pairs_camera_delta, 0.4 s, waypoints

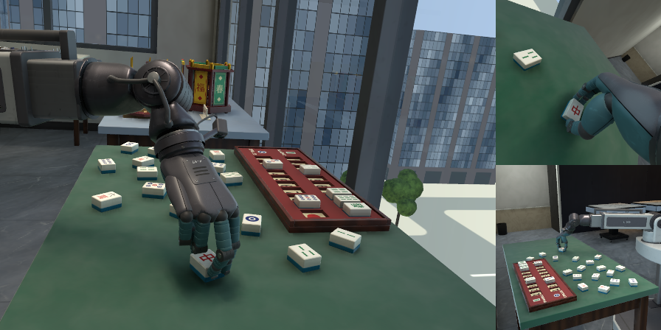R -51 122 554, -9 95 29, 61 28 -74, 37, tips 15 19 122, 24 71 123, 6 71 123, -8 29 71, -17 31 62. Base. Camera 306, 9 -96 -28

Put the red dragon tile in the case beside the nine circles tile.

position x=+24 y=-44 z=+12 rotation rx=+0.8 ry=-9.4 rz=-2.8 grip=-15 thumb thumb_x=+1 thumb_y=+11 thumb_z=-2 index index_x=+0 index_y=-6 index_z=-1 middle middle_x=+0 middle_y=-7 middle_z=-2 ring ring_x=+0 ring_y=-1 ring_z=-6 little little_x=+0 little_y=+0 little_z=-4 | base forward=+0 left=+0 turn_left=+0.0
